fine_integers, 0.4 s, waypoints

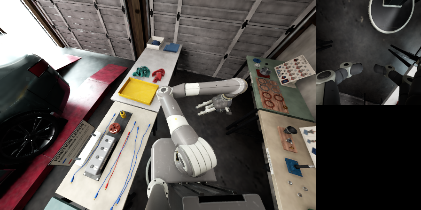R 389 -282 1020, 0 0 -100, 0 100 0, 25, tips 0 -26 158, 30 125 157, 0 23 160, -30 125 157. Base. Camera 11 155 1725, 53 -2 -84, -3 -100 0
38892,-28185,101988,-3,-31390,1,2520,0,-2580,15768,3034,12486,15680,0,2270,15967,-3034,12484,15682,0,0,0

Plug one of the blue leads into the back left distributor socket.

38765,-28190,102038,-5,-31411,1,2495,0,-2554,15767,3034,12482,15666,0,2296,15976,-3034,12482,15667,3851,1,19
